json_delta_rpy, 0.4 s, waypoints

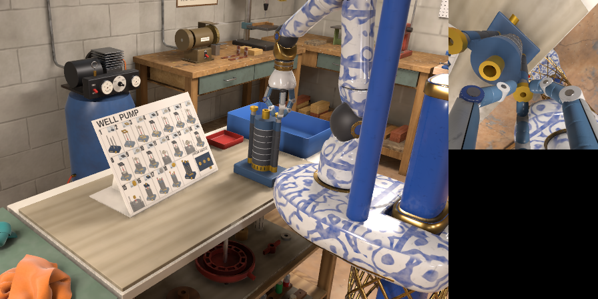R 362 -108 260, -1 0 -100, -98 -20 1, 21, tips 0 -18 145, 16 8 145, -17 8 145. Base. Camera -425 1081 737, 60 -70 -40, -75 -66 4

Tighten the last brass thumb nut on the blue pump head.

{"arm": {"position": {"x": -0.8, "y": -0.7, "z": -0.2}, "rotation": {"roll": -0.3, "pitch": -0.1, "yaw": -30.8}, "grip": 0.04, "thumb": {"thumb_x": 0.0, "thumb_y": 17.9, "thumb_z": -9.0}, "index": {"index_x": -23.0, "index_y": -11.0, "index_z": -14.0}, "middle": {"middle_x": 21.3, "middle_y": -11.0, "middle_z": -13.1}}}
